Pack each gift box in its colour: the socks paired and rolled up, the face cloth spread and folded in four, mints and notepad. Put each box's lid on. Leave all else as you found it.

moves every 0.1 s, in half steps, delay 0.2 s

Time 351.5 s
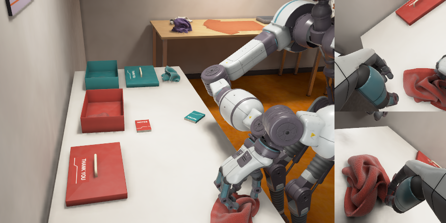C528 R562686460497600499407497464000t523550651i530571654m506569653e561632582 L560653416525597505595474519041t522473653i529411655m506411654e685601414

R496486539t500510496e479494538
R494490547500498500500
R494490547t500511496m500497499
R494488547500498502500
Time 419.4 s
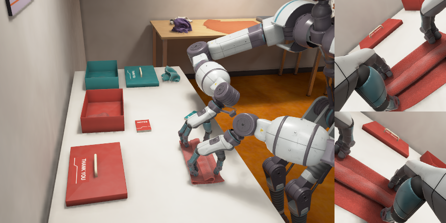C528 R536685535498600500401498485060t522517653i530597655m506597654e547624653 L543686487499600500600501501059t521481653i530403655m506402655e667626424

R494488499501500492500t500504500m500499500 L490490501499500494500t501496500i500503500
R492498499t500501500i500499500 L492498501500500496500t501500500i500501500m500501500
R490500499500500498500t500503500i500498500m500497500 L492500501502500496500t500497500i500503500m500503500
R492500499500500498500t500505500i500495500m500495500 L492500499t500496500i500504500m500502500
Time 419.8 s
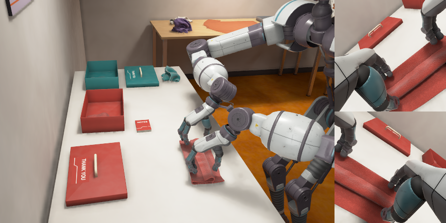C528 R536682535504600501401504485057t521519653i530596655m506597654e546621653 L542683487504600500600496501056t521480653i530404655m506403655e663625425

R492498499502500496500 L490498499500500498500t500501500i500501500m500501500
R492498499t500504500i500495500m500495500 L490498501500500498500t500499500i500503500m500503500
R490500499500500498500t500504500i500496500m500495500 L490498501500500498500t500496500i500505500m500505500
R492502499500500498500t500504500i500495500m500495500 L490500501500500496500t500496500i500506500m500505500
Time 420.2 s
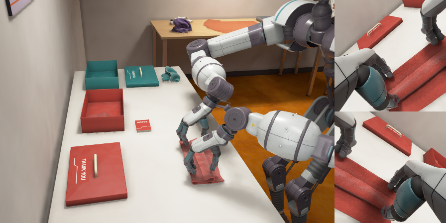C528 R534682534507600501401507485048t521524653i530592655m506592654e546621653 L540683487506600500600494501051t522477653i530407655m506405655e661625426

R492500499500500496500t500504500i500496500m500496500 L490500499t500496500i500506500m500505500
R492498499t500505500i500495500m500495500 L492500499500500498500t500496500i500506500m500505500
R490498499500500498500t500505500 L492500499500500498500m500505500
R490498499502500498500t500505500i500495500m500495500 L492498501500500496500t500496500i500505500m500505500
